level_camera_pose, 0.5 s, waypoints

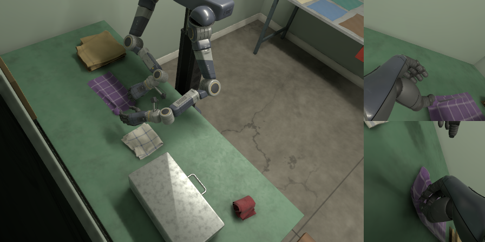R -168 1206 1028, -36 88 32, -75 -6 -66, 0, tips 16 48 120, 22 60 126, 4 51 122, -13 52 122, -27 54 110. L -189 1119 869, -62 37 69, 75 0 67, 40, tips 15 -19 124, 21 -75 125, 4 -74 126, -13 -74 122, -28 -77 109. Base. Camera 2041, 8 80 59, 100 -10 0
R458801507464588532425494434000t500500500i500500500m500500500r500500500l500500500 L453780467438537569575500567040t500500500i500500500m500500500r500500500l500500500 B500500500

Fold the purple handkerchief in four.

R454791508471592527424495435000t500502499i499491497m500502501r500501500 L453780468438537569575500567040i500501500l501501500 B500501500
